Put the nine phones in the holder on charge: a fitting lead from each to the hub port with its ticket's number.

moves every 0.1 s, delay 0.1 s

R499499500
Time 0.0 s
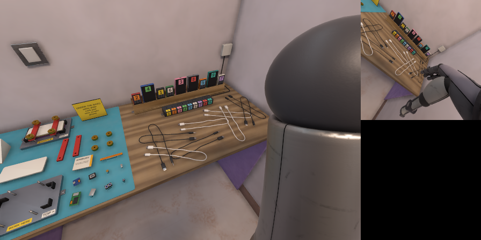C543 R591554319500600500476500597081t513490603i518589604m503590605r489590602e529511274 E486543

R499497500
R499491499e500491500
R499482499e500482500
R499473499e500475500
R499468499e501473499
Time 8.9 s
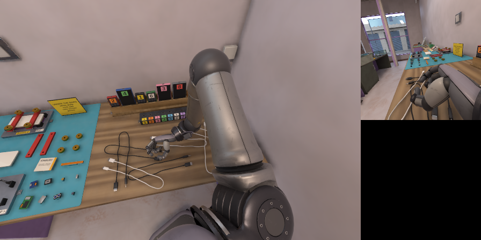C552 R468632304474558423403484521008t514525590i515554591m505537563r491534556e507541317 E465552

R437514481535473493500e439485461
R443517482532475492500
R457521486522484494500
R470522491511492497500
R485517496
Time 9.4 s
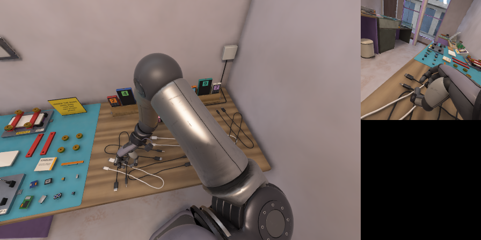C552 R445641299505587452402494480008t514525590i515554591m505537563r491534556e486540304 E465552

hold
R499502499
hold
hold
hold
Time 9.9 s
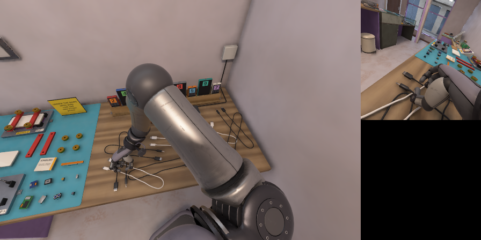C552 R442644298505588453402495479008t514525590i515554591m505537563r491534556e485542304 E465552

hold
hold
R500499499
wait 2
R505506483501498500500
R508513470501497500500e497503499
R508517472501497500500e496507500
R504517484
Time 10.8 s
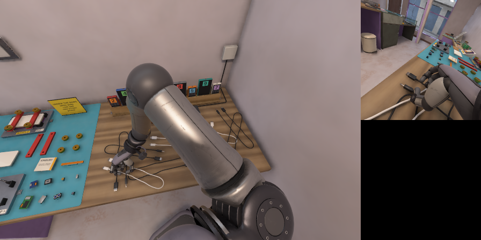C552 R443647292506588453403495477008t514525590i515554591m505537563r491534556e484543304 E465552

R502515495500499500500
R500513499
R499508502
R499503504
R498500506
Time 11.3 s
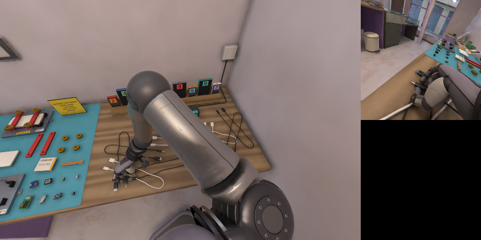C552 R444653290507588453403495476008t515525590i515554591m505537563r491534556e483547305 E465552

R498500506
R499501503
R500501499
hold
hold
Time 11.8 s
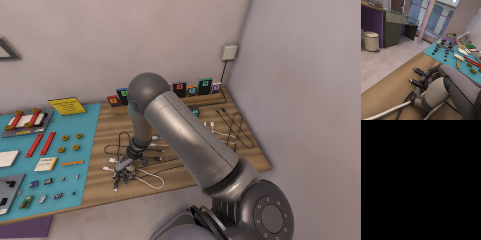C552 R444653292507588454403495476008t515525590i515554591m505537563r491534556e483548305 E465552

R500500498
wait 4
R500500498
hold
Rt500499501
hold
hold
hold
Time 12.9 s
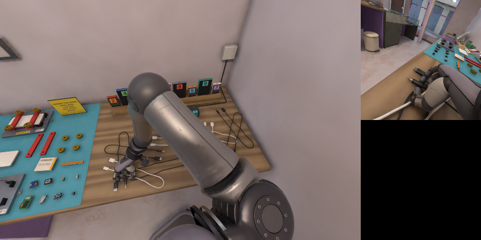C552 R444653292507588454403495476008t514525590i515554591m505537563r491534556e483548305 E465552

R500501499t500503500i500496500
Rt500504500
Rt500504500i501495500
Ri501495500
Ri501495500
Rt499503500i500495500
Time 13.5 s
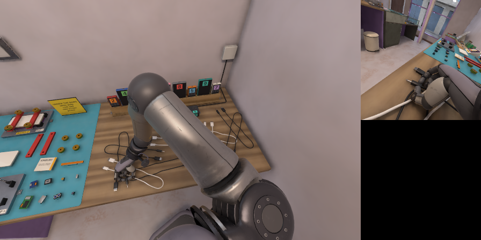C552 R444653292507588454403495476002t515528590i516547592m505537563r491534556e483548305 E465552

Rt500502499i500496498m500500499r500500499
Rt501510495i502490494m500500497r500500498
Rt502517491i504485489r500500497
Rt502518490i504485489m500500497
R499499499m500500497r500500498
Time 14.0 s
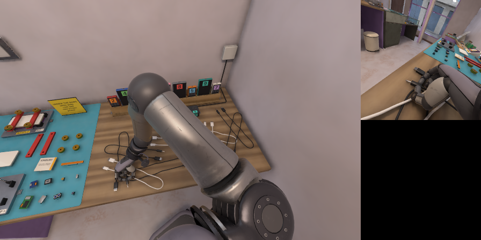C552 R444654292507588454403495476000t515529590i516546591m505537560r491534553e483548305 E465552

R499496499i504484489r500500498
R499491499m500500497r500500498
R500484499r500500498
R500480499
R500484499t502518489m500500498r500500498
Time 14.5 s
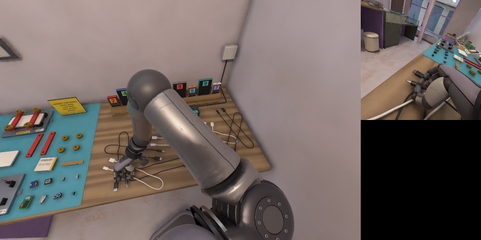C552 R444649292507588454403495476000t515529590i516546592m505537556r491534550e484544304 E465552

Re499493495
hold
Ri504483488m500501498r500501498
hold
R499498501
R494490507
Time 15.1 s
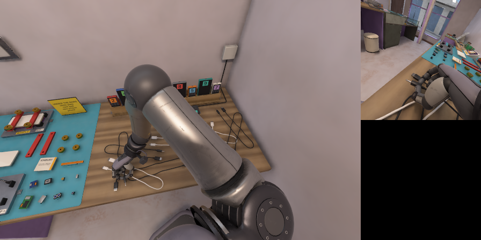C552 R444647291507588454403495476000t515530590i516546592m505538553r491535547e484542303 E465552

R487482516501500500500
R476478531503502501500
R468480543505504501500e494501495
R462483552507506502500e492508497
R460485556509508502500e491513499
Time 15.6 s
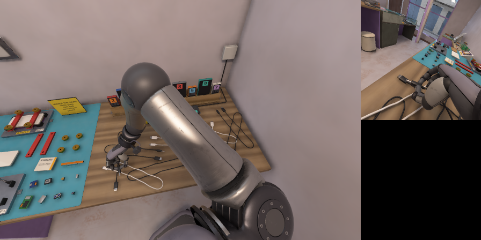C552 R435640304505590457402495479000t515530590i516546592m505538553r491535547e482542301 E465552

R461487557512511503500e493513500
R463487557515514503500e493512500
R465486556518516503500e495507498
R467485555522518503500e498503499
R471483555526521502500e499497497
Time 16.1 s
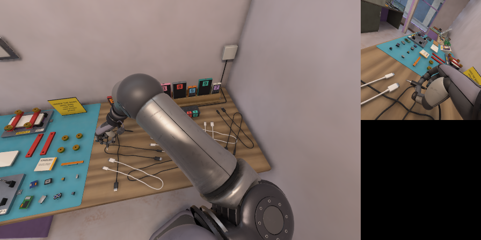C552 R418634329495597476400494496000t515530590i516546592m505538553r491535547e479546301 E465552

R475481554530523501500e499494496
R480478553534523500500
R484476550537522499500
R490475545537517497500
R495476540536511495500
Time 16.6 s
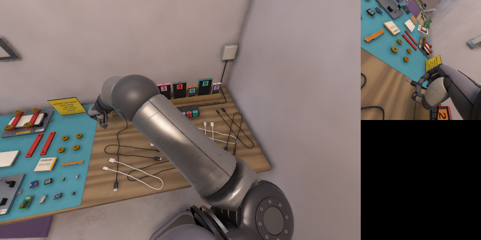C552 R409627352494598519403489522000t515530590i516546592m505538553r491535547e478544298 E465552

R501478537535503493500
R505478536534497492500
R507479535533491492500
R508480532530487493500
R508485529527484494500
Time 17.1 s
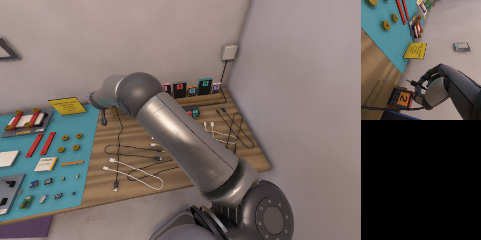C552 R409616373502572570402487517000t515530590i516546592m505538553r491535547e484546304 E465552

R508489528522485495500
R506495528515489497500
R504499526508494498500
R502502517
hold
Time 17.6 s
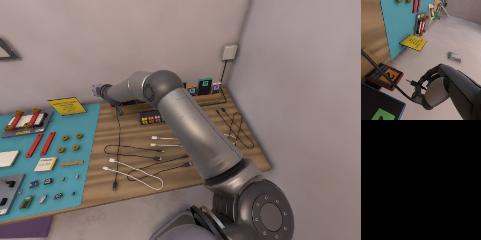C552 R412612386493552585400491497000t515530590i516546592m505538553r491535547e490553312 E465552

hold
hold
hold
hold
hold
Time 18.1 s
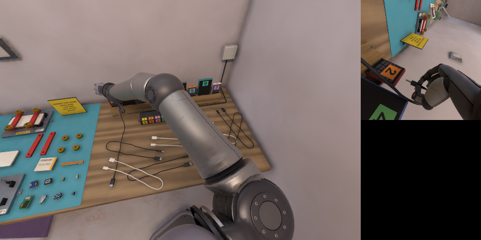C552 R412613387493552585400491497000t515530590i516546592m505538553r491535547e491554313 E465552

hold
hold
R500501498499500499500
R500504498498500498500
R500506498
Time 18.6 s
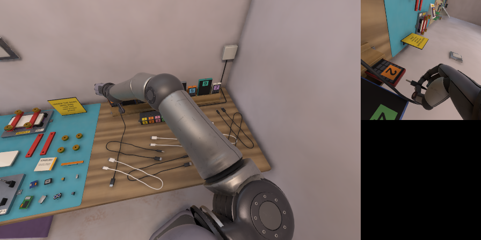C552 R412613387493553585400492497000t515530590i516546592m505538553r491535547e490554312 E465552

R500506498
R500505498
R500504499
R500504499500500501500
R501504499500500502500
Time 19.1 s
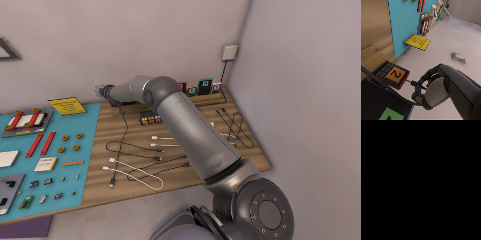C552 R412616387494554584400493497000t515530590i516546592m505538553r491535547e490556313 E465552

hold
hold
hold
hold
hold
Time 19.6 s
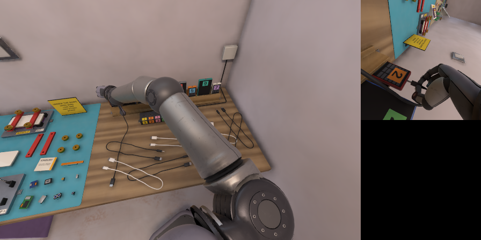C552 R412617387493554584400491497000t514530590i515546592m505538553r491535547e490557313 E465552

hold
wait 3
R500503499500500501500t504522485i506479482r500501500
R500505499500500503500t504523484i506478481
R501506499500500504500
R501508499500500504500
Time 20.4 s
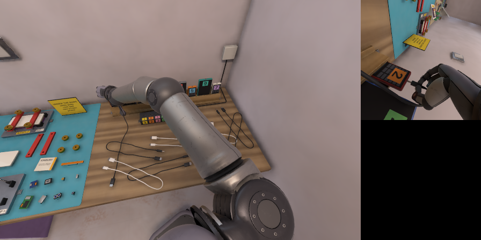C552 R412617387492553584401489497000t514530590i515546592m505538553r491536547e492558315 E465552

R501509499499500504500
R500509499499500504500
R500509498499500505500
R501511499500500504500
R501511499500500504500
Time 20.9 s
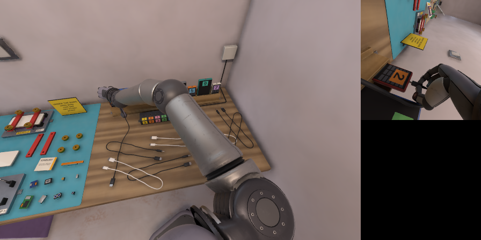C552 R412618387488552584402482498000t513530590i515546593m505538553r491536547e494561317 E465552

R501512499499500503500
R500511499499499502500
R500510499499499501500
hold
hold
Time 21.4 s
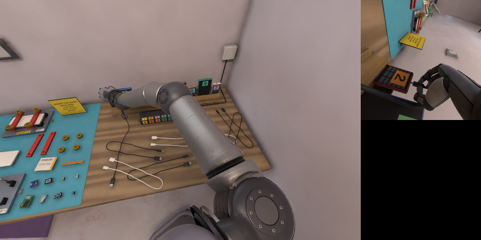C552 R412619388486551585403477498000t511531589i515546593m505538553r491536547e496563319 E465552

hold
hold
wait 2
R501511498t509522486i506477480
R502513497
R502514497
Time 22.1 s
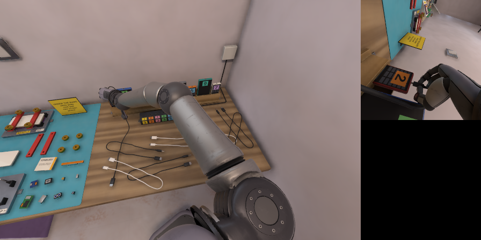C552 R412619387486551585403477498000t511531589i515546593m505538553r491536547e496563319 E465552

R502516497t507522485
hold
hold
hold
hold
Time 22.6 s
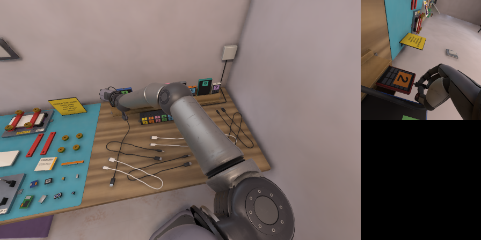C552 R412621387486551585403477498000t509532589i515547593m505538553r491536547e496564319 E465552

Rt508519488i505478482r500500499
Rt508517490i505480485
Rt507515492i504481487
Rt507514493i504482488
Rt507513493i504483488
Rt507512494i503484489
hold
Rt507511494
hold
Ri503485490
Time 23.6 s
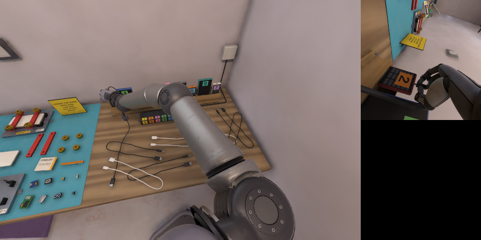C552 R413621387486551585403477498000t510532589i516547594m505538553r491536546e496564319 E465552

Rt506511495
hold
R501504499
R501500499
R501496499
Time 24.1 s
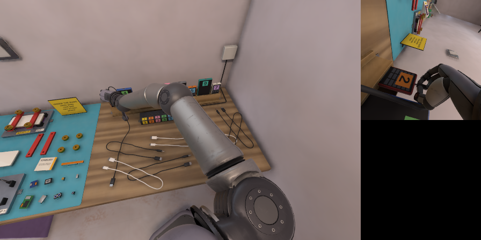C552 R413621387486552584403477498000t511532590i515547594m505538553r491536546e497564318 E465552

R500493499
R500490498
R500487498500500500500
R500488497498499499500
R501492497496499498500
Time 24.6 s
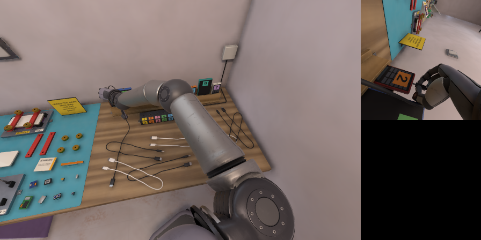C552 R413618386486553584403478497000t513531591i515546594m505538553r491536546e497561317 E465552

R501496497495498497500
R501497496496498497500
R501498496497499498500
hold
hold
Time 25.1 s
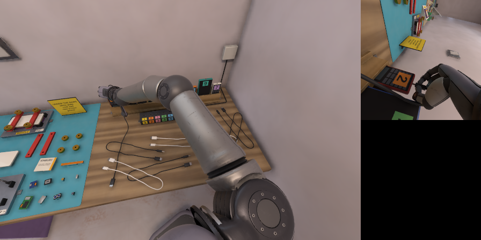C552 R413617386486558580402481497000t513531591i515546594m505538553r491536546e497558317 E465552

hold
R500499497506502503500e505507503
R500500496511503506500
R501500496514504508500
R501500496513503507500
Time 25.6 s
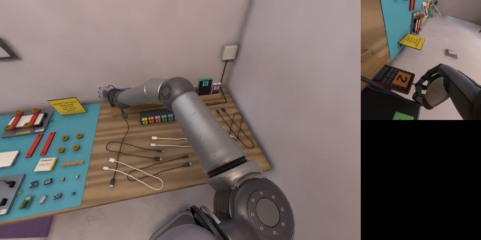C552 R413618385486549586403476498000t513531591i515546594m505538553r491536546e498561318 E465552

R500499496
R500499496504501502500
hold
hold
hold
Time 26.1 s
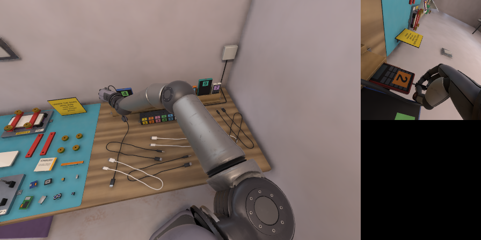C552 R413617385486542590404473498000t513531591i515547594m505538553r491536546e498563318 E465552

R500498497496499495500
R500498497491498491500
R500497497489497489500
R500497497490497490500
hold
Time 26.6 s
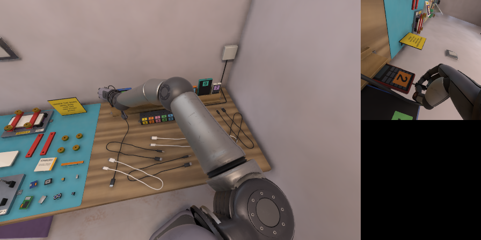C552 R413618385489553584401483497000t513531591i515547594m505538553r491536546e496558317 E465552

R500498497497499497500
hold
hold
hold
R500500498t503513492i504485489
R499502499t503514492i504484489
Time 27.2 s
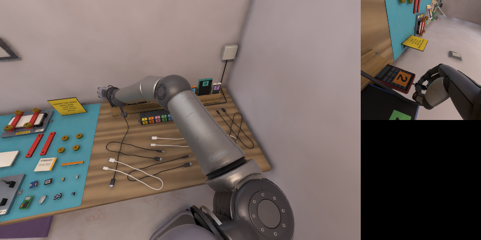C552 R413618385490555583401486497000t514531591i515547594m505538553r491536546e496557316 E465552

R499504499
R499507499
R499508499
R499509499
hold
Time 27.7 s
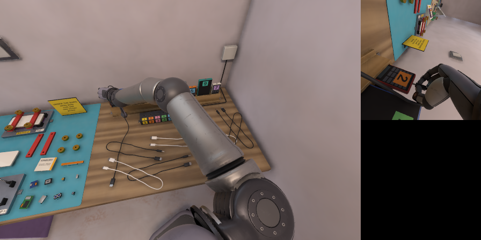C552 R413620386490555583401486497000t513531591i515547594m505538553r491536546e494560316 E465552

hold
hold
hold
R500499498t503514492i504484488
R500497497t502511494i503487491
Rt501504498i501495497
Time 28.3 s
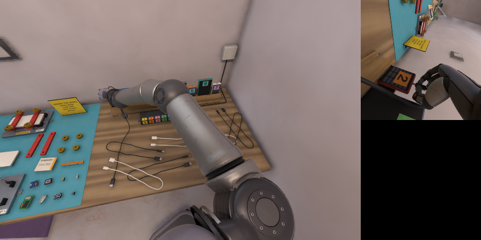C552 R413620386490555583401486497000t513531591i515547594m505538553r491536546e494560316 E465552

Rt500499500i500501500
Rt500498500i500502500
R501497498t500497500i500503500
Rt500496500i499504500
Rt500495500i499506499m500499504r500499504
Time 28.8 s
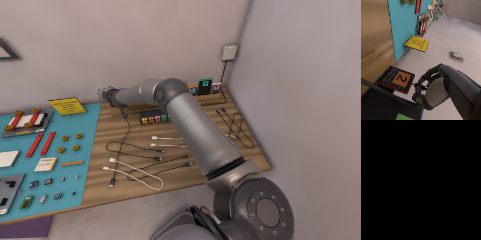C552 R413620386489555583401486497003t513528591i515550594m505538553r491536546e495559316 E465552

Rt501498500i500504498m500500505r500497505
Ri500502498m500500505r500498506
Rm500500505r500499505
R500498499500500499500m500499504r500500504
R500494499503500496500m500499503
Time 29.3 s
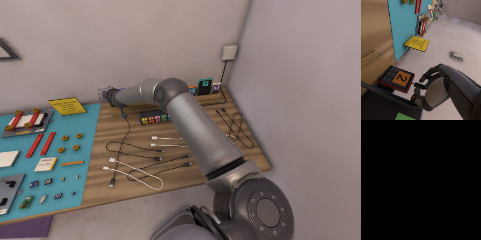C552 R413620386490556583401486497008t514525591i515554592m506537560r492534554e494559316 E465552

R500488499507501492500m500500502
R500484499510501490500
R500483499510501490500
R500488499507500493500
R500493499504500496500
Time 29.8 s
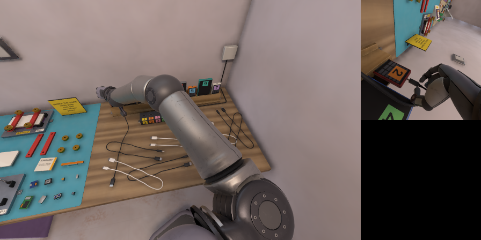C552 R413615386496548587400497497008t514525591i515554592m506537562r492534555e490554312 E465552

R501498499
Rt501503500i501495500
Rt501504500
Rt500504500i500495500
Ri501495500
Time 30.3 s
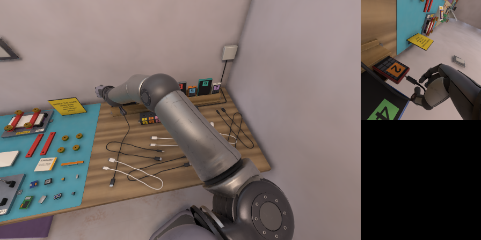C552 R413614386497545589400500497004t515527591i515551592m506537562r492534555e488553311 E465552

Rt500502500i501495500
Rt500502499i501494499
Rt500503499
Rt500504500
Rt500502499i500497498
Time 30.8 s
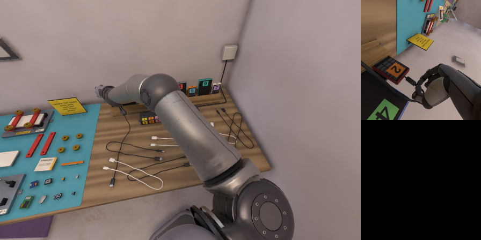C552 R413614386497545589400500497000t515531591i516544592m506537562r492534555e488553311 E465552

Rt501505497i501494496m500500498r500500498
R500499499t501506496i501493496m500500497
R499501500r500500497
R498503501t501507496i502492496m500500497
R498504501t501508495i502492495r500501498
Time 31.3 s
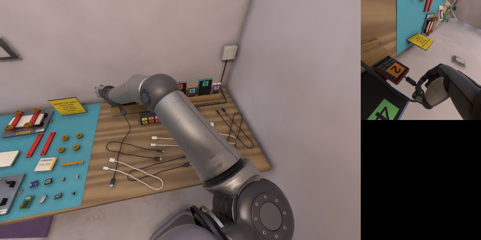C552 R413614386497545589400500497000t514531591i516544592m506537559r492534553e488553311 E465552

R499506500t501509495i502491495m500500498r500501498
R500508499
R501508499t502511494i502490494m500500498r500501498
R501510499
R501512499t502512493i502489493m500500498
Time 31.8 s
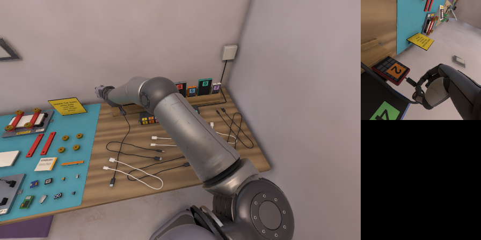C552 R412615387497545589400500497000t514531591i516544592m506537557r491535550e487555311 E465552

R501514500
R501516500t502513492i502488492r500500499
R501517500e504510504
R502518500t502514492i502487492m500501499r500500499
Rt503515491m500501498r500501499
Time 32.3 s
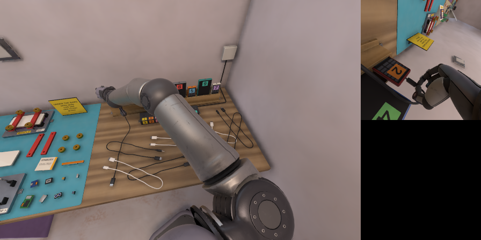C552 R412615388497544590400499497000t514531591i516543591m506537555r491535549e487556313 E465552

R501518501
hold
hold
R499519502t503516490i503486491r500500499
R497520502t503517489i503485490
hold
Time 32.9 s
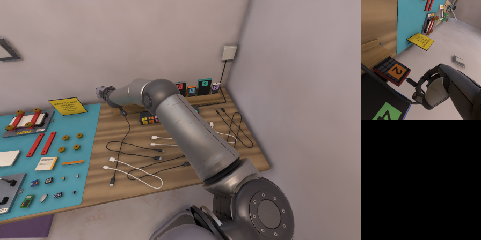C552 R412615388497544590400499497000t514531591i516543591m506538553r491536547e487557314 E465552

hold
hold
hold
hold
hold
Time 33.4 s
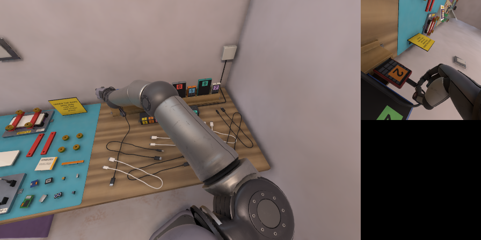C552 R411617388497544590400500497000t513531591i516543591m506538553r491536547e487558313 E465552

R501508499
R501501498t503515491i503487492
R501499498t503514492i502488493
R501498499t503513492
R501498498t502509494i501494495m500499502r500499502
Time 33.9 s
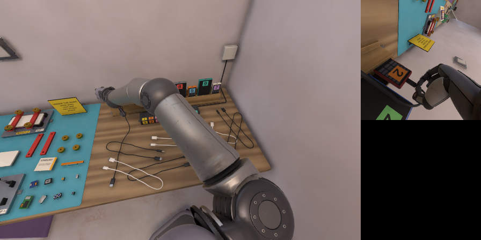C552 R412616386497545589400500497000t514530592i517542591m506538553r491536547e488555311 E465552

Rt501501497i499504499m500500505r500498505
Rt500493500i497512501m499499508r500499505
Ri496512502r500499505
Rm500500504r500499504
Rr500499503
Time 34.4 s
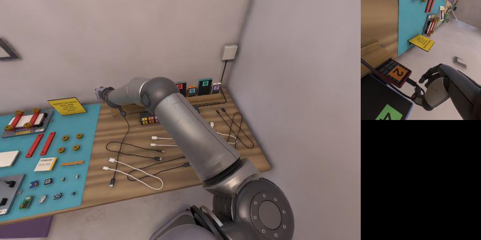C552 R412616386497545589400500497006t514526590i515553591m505537561r492534554e488555311 E465552

Rm500500501
R500499498r500500501
R500497493
R500495486
R500491477
R501489470t500497500i499503500
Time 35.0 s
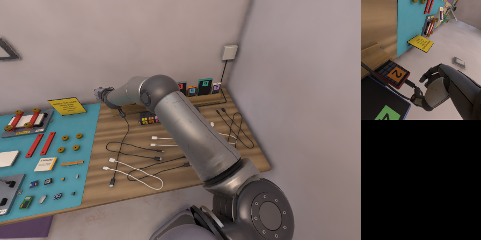C552 R412615382497545589400500497008t514525590i515554591m505537562r492534555e488551310 E465552

R504488466498498500500
R508491465496493498500i500502500
R516499465489482495500
R524508465483470491500
R531514467479463487500
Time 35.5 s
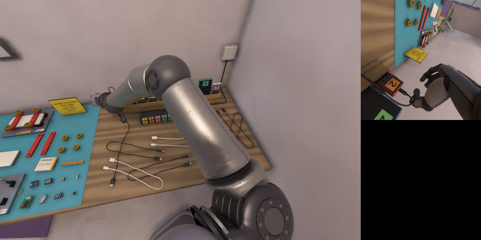C552 R416614367484555582402504478012t514522590i515557592m505537562r492534555e499541313 E465552

R534517470478461484500
R536519471479462479500e538515518
R537520470480464475500
R538519466479467471500
R539518464479470468500
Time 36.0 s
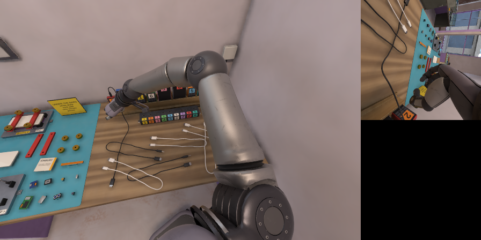C552 R431623352471584545433515428012t514522590i515557592m505537562r492534555e514545320 E465552

R540516462478474466500
R541514460478478465500
R541513458478481466500
R540513457478483466500
R540514456478486467500
